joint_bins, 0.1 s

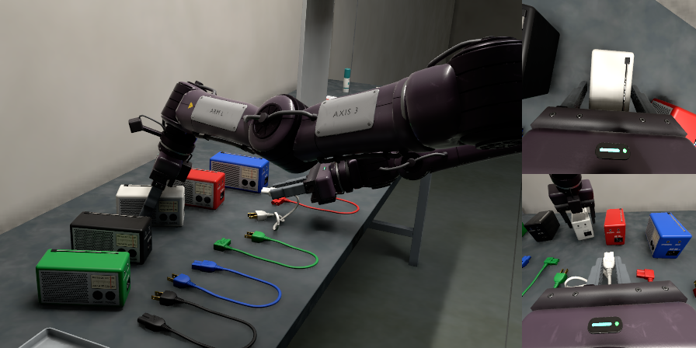R joints 66 -7 -100 43 0 7 -104, 642 271 860, 44 83 -34, 88 -47 0, 21. L joints 62 31 -20 27 -40 -72 -78, 667 535 839, 9 39 -92, 97 -23 -1, 80. Torso joints 691. Camera -464 658 1319, 90 -28 -34, -28 -96 5

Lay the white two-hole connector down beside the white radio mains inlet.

128 128 128 128 128 128 128 0 128 129 139 137 110 117 136 185 128
